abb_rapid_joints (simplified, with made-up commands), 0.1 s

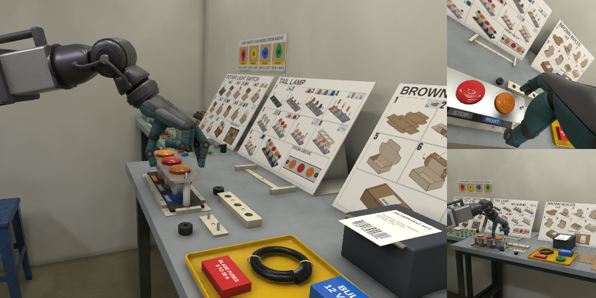R joints 9 101 70 7 -64 -10, 695 -64 100, 1 1 -100, 100 0 1, 82, tips 15 -1 122, 24 95 122, 6 96 123, -9 31 77, -18 32 69. Torso joints 510. Base. Camera 727 -732 282, 9 97 -23, 100 -9 3
MoveAbsJ [8.8,101.5,69.6,6.6,-64.4,-9.7], v10, fine, tool0;
g_MoveTo 81.8;
Set_thumb [15.1,-1.2,122.1];
Set_index [24.0,95.4,121.6];
Set_middle [6.5,96.0,122.9];
Set_ring [-8.5,31.2,77.4];
Set_little [-18.1,32.0,69.0];
Set_torso [509.7];
Set_base [0.0,0.0,0.0];

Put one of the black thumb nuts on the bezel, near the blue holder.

MoveAbsJ [11.7,99.8,75.4,2.1,-62.5,-3.2], v300, fine, tool0;
Set_thumb [15.2,-0.7,122.0];
Set_index [24.0,95.3,121.8];
Set_middle [6.4,96.2,122.9];
Set_ring [-8.3,31.3,77.7];
Set_little [-17.8,32.6,70.6];
